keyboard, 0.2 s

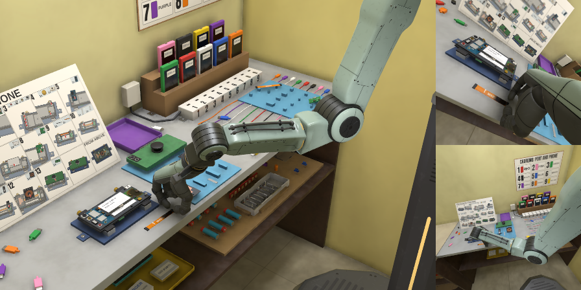R -103 872 1098, 5 100 -7, -72 8 68, 7, tips 22 39 129, 23 76 132, 8 54 76, -13 52 67. Camera 874, 1 52 85, 100 -1 0

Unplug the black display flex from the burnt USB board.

> r9 x1 index 1 -1 -1 middle 0 -1 7 ring 0 -2 5
